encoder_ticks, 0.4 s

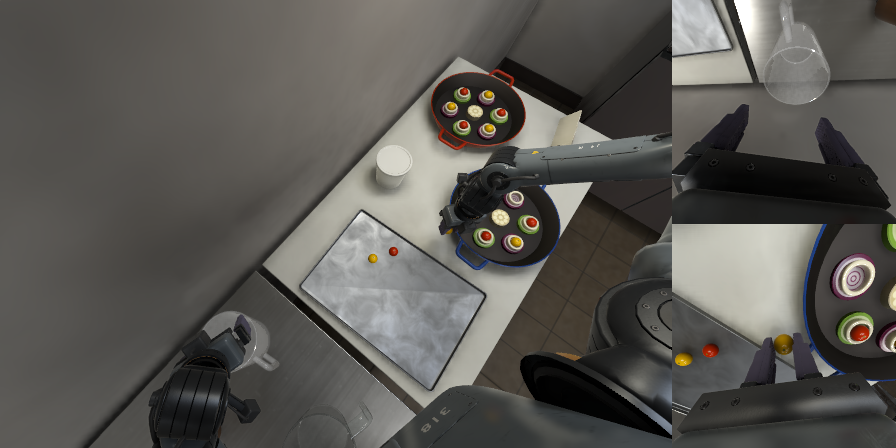R joints 52 82 -101 106 -43 -17 -48, 270 -470 1088, 0 0 -100, -42 -91 0, 27. L joints -19 -9 -7 144 -49 -105 46, 335 144 1291, 42 0 -91, 0 100 0, 94. Torso joints 786. Base. Head -35 69. Camera 206 -32 1893, 30 -21 -93, -57 -82 0
2643,2981,899,3254,1555,1859,1500,27,1831,1943,1968,3684,1496,848,2574,94,786,0,0,2048,1649,2828

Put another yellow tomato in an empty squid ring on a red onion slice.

2620,3020,911,3103,1590,1992,1364,25,1831,1943,1968,3684,1496,848,2575,94,786,0,0,2048,1650,2828
